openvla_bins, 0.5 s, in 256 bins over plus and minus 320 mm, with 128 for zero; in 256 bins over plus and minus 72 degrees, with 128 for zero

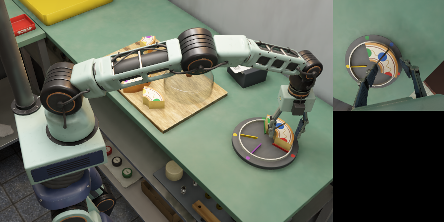R 394 69 1331, -1 71 71, 100 3 -1, 76. Base. Camera 1054, 1 -70 -71

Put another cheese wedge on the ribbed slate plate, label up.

111 94 120 128 130 130 141 128 128 128
